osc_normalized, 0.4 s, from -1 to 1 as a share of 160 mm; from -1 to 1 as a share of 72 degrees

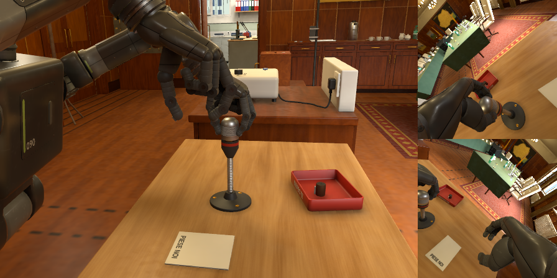R 459 -241 1073, 0 0 -100, 100 0 0, 36, tips 15 21 124, 24 72 125, 6 72 125, -10 41 66, -22 39 59. L 519 -2 975, 0 1 -100, -99 17 0, 29, tips 17 -25 124, 24 -68 125, 6 -69 125, -10 -40 58, -21 -40 52. Base. Camera 486 -734 1187, -2 95 -30, 100 1 -3

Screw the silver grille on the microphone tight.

[0.000, 0.000, 0.000, 0.000, 0.000, 0.000, 0.25, 0.000, 0.000, 0.000, 0.000, 0.000, 0.000, 0.000, 0.000, 0.000, 0.000, 0.000, 0.000, 0.000, 0.000, 0.000, -0.001, 0.001, 0.000, 0.000, -0.001, -0.568, 0.70, -0.018, 0.064, 0.047, 0.003, -0.029, 0.016, 0.001, -0.027, 0.017, -0.003, -0.006, -0.004, -0.002, -0.007, -0.006, 0.000, 0.000, 0.000]
